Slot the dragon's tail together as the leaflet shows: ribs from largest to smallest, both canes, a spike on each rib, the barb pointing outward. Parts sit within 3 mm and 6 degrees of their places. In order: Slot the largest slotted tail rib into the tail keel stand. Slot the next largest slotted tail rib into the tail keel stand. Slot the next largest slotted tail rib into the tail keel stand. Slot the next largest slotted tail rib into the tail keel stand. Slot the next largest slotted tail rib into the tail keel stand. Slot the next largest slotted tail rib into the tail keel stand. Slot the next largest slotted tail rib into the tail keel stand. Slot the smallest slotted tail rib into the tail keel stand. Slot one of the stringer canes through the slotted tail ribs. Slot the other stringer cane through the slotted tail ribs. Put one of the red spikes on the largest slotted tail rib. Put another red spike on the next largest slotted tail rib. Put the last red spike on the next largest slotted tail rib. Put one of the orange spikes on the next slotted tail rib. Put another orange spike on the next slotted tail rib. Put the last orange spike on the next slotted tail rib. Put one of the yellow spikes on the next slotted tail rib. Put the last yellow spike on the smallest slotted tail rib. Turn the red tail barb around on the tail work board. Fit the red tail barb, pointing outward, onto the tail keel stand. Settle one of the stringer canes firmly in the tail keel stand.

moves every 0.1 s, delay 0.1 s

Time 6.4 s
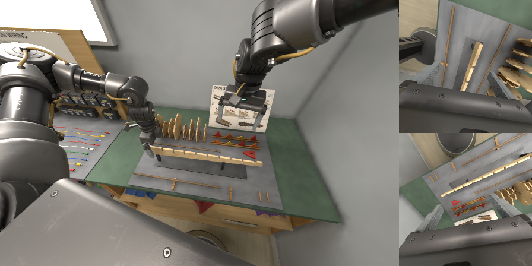C548 R536580336500600500406500535110e564483277 L450630348500600500511500599110e396534336

hold
hold
hold
hold
hold
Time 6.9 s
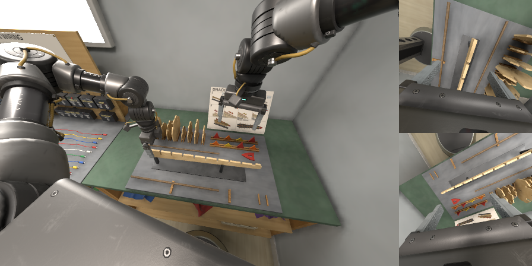C547 R536580336500600500406500535110e565484281 L450630349500600501511499599110e397534340

hold
hold
hold
hold
hold
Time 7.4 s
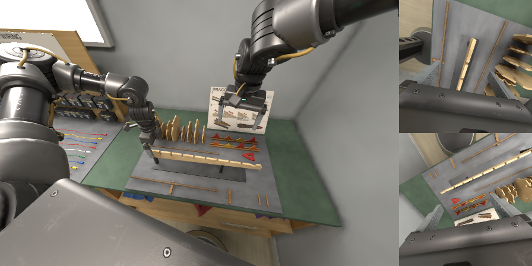C548 R536580336500600500406500535110e565483280 L450630348500600500511500599110e397534339

hold
R501495501500503500500 L501495501500503500500
R502491501500507500500 L501490503501507500460
R511493501500516500500 L503488511502515500460
R523501502500526500500 L506490522502523500460
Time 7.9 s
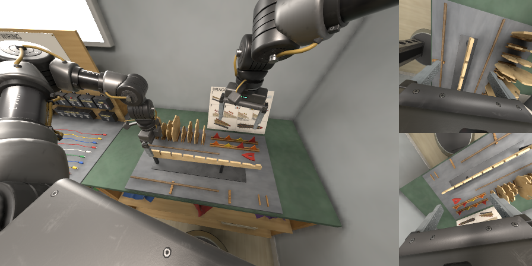C548 R537578336500600500409500541110e565483278 L451627349500600501518499598110e396533338

R539511505500535500500 L511494539503532501460
R549520508500541500500e543517511 L514498552504538501460e523494511
R555525509500543501500e553527515 L516500558504541502460
R555526508500544500500e556533514 L516500559505542502465
R555525507500545500500e552534511 L515500559505542503500
